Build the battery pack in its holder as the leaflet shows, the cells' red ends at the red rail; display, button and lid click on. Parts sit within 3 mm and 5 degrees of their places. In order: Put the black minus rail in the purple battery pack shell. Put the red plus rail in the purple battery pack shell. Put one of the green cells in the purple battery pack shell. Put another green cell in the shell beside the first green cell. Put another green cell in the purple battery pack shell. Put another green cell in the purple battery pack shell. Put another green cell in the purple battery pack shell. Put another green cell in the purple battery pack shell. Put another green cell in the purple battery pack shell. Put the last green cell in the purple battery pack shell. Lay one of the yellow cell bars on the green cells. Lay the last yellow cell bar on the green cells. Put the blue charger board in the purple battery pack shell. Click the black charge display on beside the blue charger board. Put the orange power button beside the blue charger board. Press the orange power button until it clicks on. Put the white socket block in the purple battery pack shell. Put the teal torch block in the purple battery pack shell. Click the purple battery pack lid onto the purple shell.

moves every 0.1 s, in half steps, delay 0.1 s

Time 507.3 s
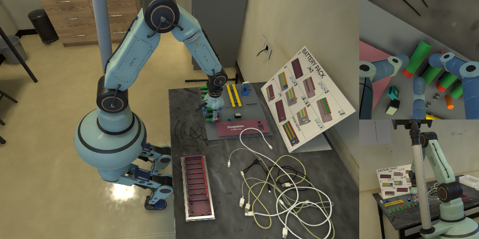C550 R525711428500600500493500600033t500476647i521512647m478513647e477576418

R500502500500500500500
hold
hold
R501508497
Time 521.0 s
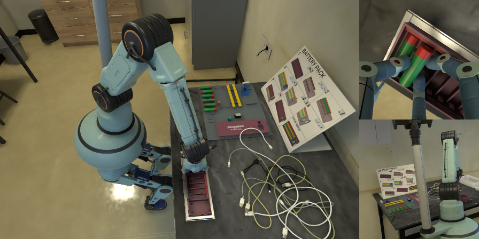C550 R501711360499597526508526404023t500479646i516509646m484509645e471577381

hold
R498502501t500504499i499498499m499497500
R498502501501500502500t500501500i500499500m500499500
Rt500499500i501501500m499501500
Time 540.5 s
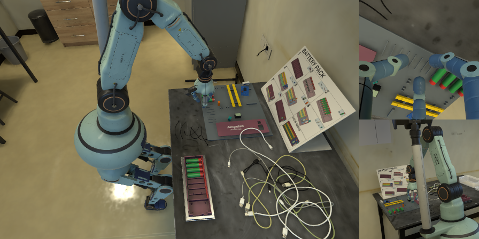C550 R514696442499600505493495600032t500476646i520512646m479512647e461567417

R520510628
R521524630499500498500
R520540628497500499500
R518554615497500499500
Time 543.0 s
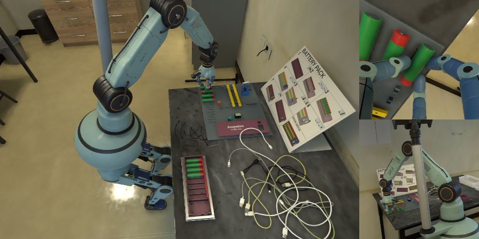C550 R521716488500600500493500600022t500479646i515510645m485510645e480589447

R499472498
R498448489m503497499
R497430473i497497499
R494436447502500499500
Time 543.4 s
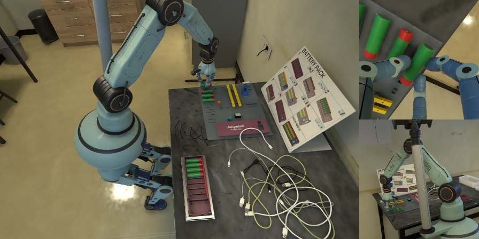C550 R521705485500600500493500600021t500478646i514509645m486509645e476582442

R488452417503500498500
R484474388503500498500
R482490371503498498500
R483498365503500498500
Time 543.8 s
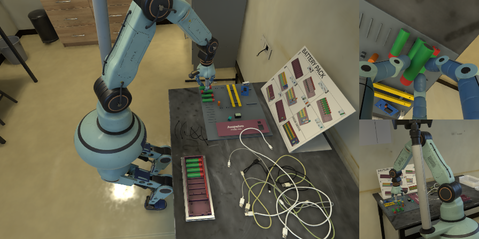C550 R518699463502600504492496600020t500478646i513509645m486509645e468572428

R482500363503500498500
R479500363503500498500
R480500360503500498500
R482500363503500498500
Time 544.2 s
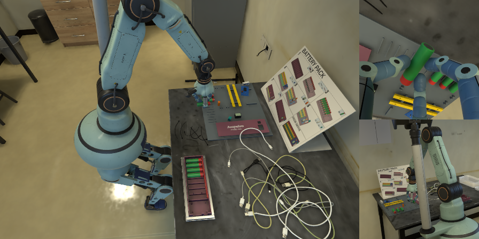C550 R514699437504600507492493599020t500478646i513509645m486509645e462568418

R482500361503500498500
R481500359502500499500
R481500362502500499500
R481500362503500498500
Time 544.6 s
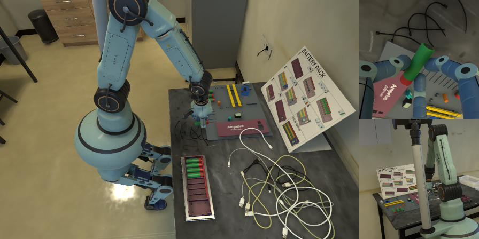C550 R510699407506599511492489599020t500478646i513509645m486509645e458565409

R481500359503500498500
R483502362502498499500
R481502359502498499500
R482504363503500498500
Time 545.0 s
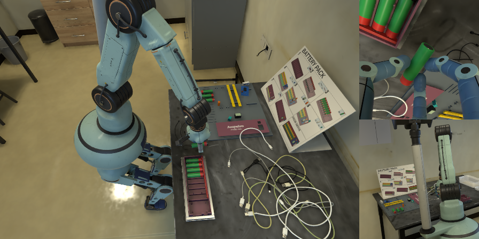C550 R506699377507599515491486599020t500478646i513509645m486509645e459566400

R482508368503500498500
R485520387502500499500
R490532416500500500500
R495530448500500500500
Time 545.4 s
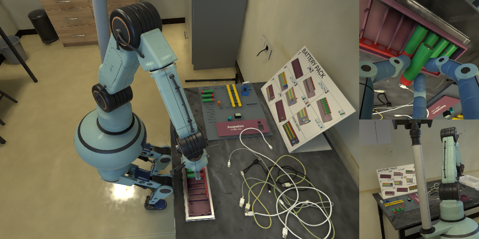C550 R502702352509598518491483598020t500478646i513509645m486509645e464571385

R498522475
R500512493
hold
hold
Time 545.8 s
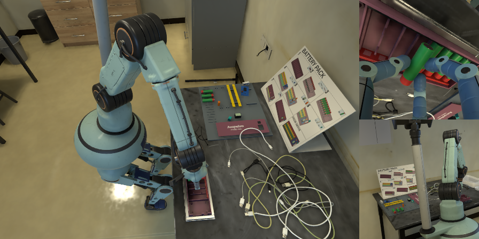C550 R502706347509598518490483598020t500478646i513509645m486509645e466575379

hold
R500510500499500503500
R501518502499500506500
R499516503
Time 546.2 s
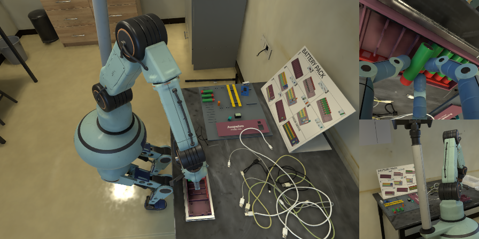C550 R502707347508598518491483598020t500478646i513509645m486509645e467576379

R497508499499500503500
R498510501501500512500
R503514501499500520500
R504512499498500516500
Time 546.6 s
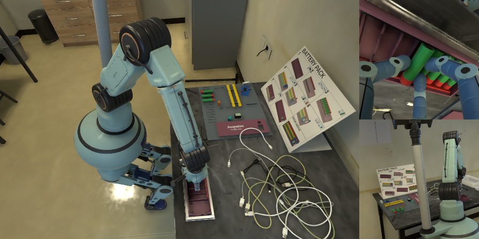C550 R502710347501598518492483598020t500478646i513509645m486509645e469578377

hold
hold
hold
Rt500503499i499498499m501498499
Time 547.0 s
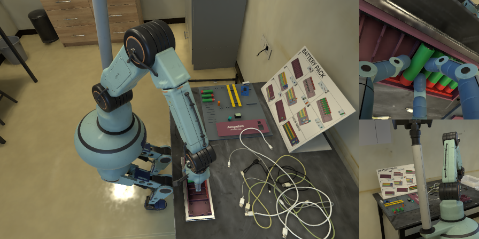C550 R502711347497599517493483598020t500478646i513509645m487509645e472579377

Rt500501500i500499500m500499500
Rt500498500i501501500m499501500
Rt500497500i503502500m497502500
hold
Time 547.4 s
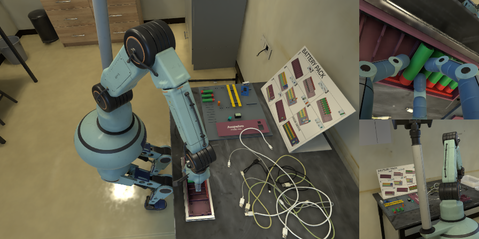C550 R502711347497599517493483598021t500476647i513509645m487509645e472579377

Rt500500499
R500498500t500502500
R500496500
R500492500t500501500i503501501m497501501
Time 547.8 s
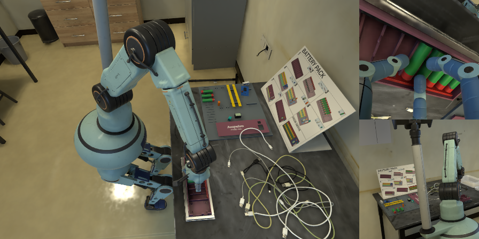C550 R502710347497599517493483598025t500476646i516511645m484511644e472579377

R500482500t500499500i504501501m496501501
R501468504i504501501m496501501
R503446519i503501501m497501501
R508438541498500501500
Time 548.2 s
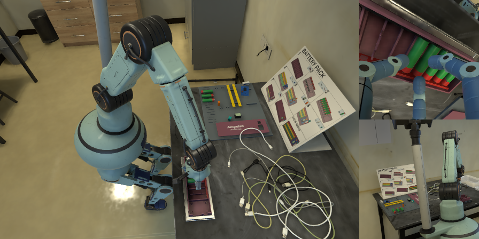C550 R502705348497599517493483598030t500476646i519512646m481512645e470577379

R513450571497500499500
R519470598497500499500i501500500
R522486620496500501500
R523496629494500499500
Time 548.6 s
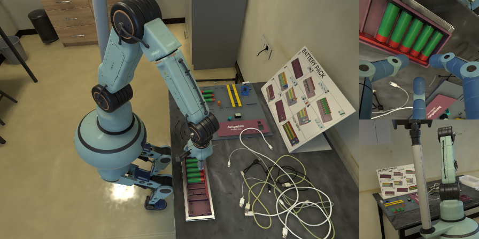C550 R505696364497599514493486599032t500476646i521512646m480512646e463570391

R525500632496500498500
R525500632496500498500
R525502632496500498500
R524502635497500499500
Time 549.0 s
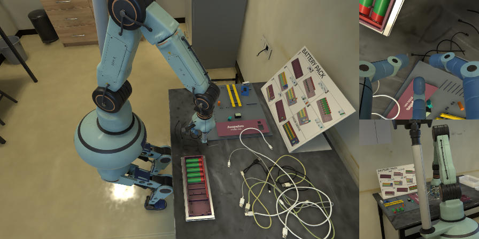C550 R510696393498600509493491599032t500476646i521512646m479512646e460566404

R525500632497500499500
R527500631496500498500
R526504634496500498500
R525512637497500499500
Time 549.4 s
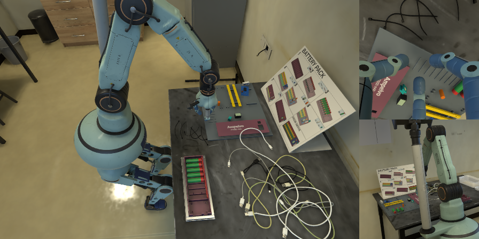C550 R515696422499600504492496600032t500476646i521512646m479512646e460566412

R526526634497500499500
R527544631498500497500
R523558619498500497500
R518558596
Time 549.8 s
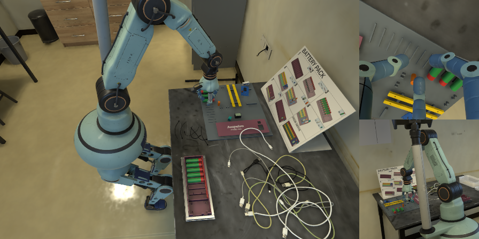C550 R521702450500600501492499600032t500476646i521512646m479512646e469572423

R511544564500500500500
R507528536
R504514514
hold
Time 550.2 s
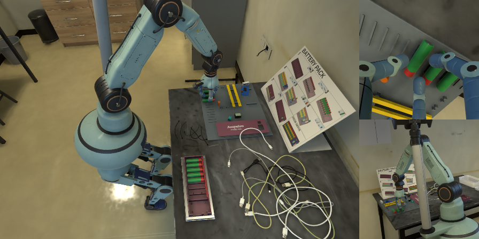C550 R523710462500600500492500600032t500476646i521512646m479512646e477580432

hold
R500514500
R500526500
R500526500500498500500
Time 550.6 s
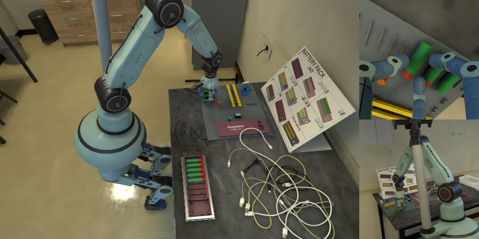C550 R523713462500600500492500600032t500476646i521512646m479512646e478581433

R500518500
hold
R500504500m499501501
hold
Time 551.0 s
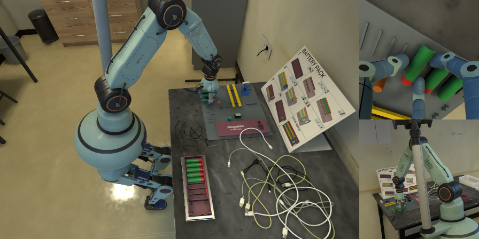C550 R523715462500600500492500600031t500476646i521512646m480511646e480583434

Ri501501501m499502501
Rm499502501
Rt500504500i497498501
R498504501i496498500
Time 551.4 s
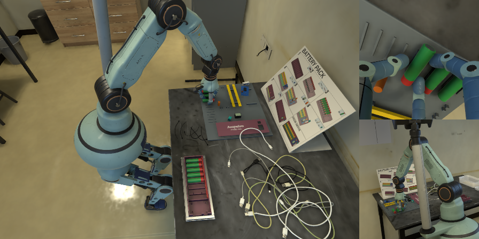C550 R523716462500600500492500600031t500476646i521512646m480511646e480583434

R499504503t500504500i495498500
Rt500501499i497498498m503500499
Rt500504498i493496497m507497498
hold
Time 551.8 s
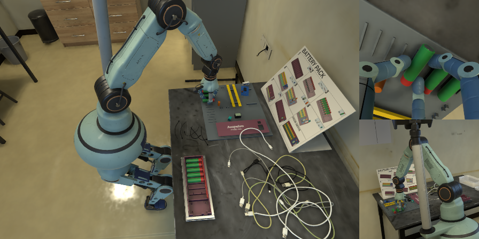C550 R523716462500600501492499600027t500479646i518510646m480510646e480583434

Rt500505498
Ri497497498
hold
hold
R498494501
